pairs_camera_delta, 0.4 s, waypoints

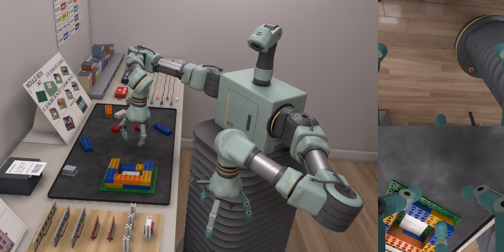R -209 48 1425, -14 87 47, 99 11 9, 60, tips 0 -37 147, 33 20 147, -33 19 147. L 90 254 1032, -8 87 48, -55 -44 71, 142, tips 0 82 147, 71 -41 147, -71 -41 147. Base. Camera 843, 8 -87 -48

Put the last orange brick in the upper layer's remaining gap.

R: position x=-68 y=-77 z=+131 rotation rx=+0.7 ry=-2.3 rz=-3.0 grip=-1 thumb thumb_x=+0 thumb_y=+0 thumb_z=+0 index index_x=-1 index_y=-1 index_z=-1 middle middle_x=+0 middle_y=+0 middle_z=+0 | L: position x=+0 y=+0 z=+0 rotation rx=+0.0 ry=+0.0 rz=+0.0 | base forward=+0 left=+0 turn_left=+0.0
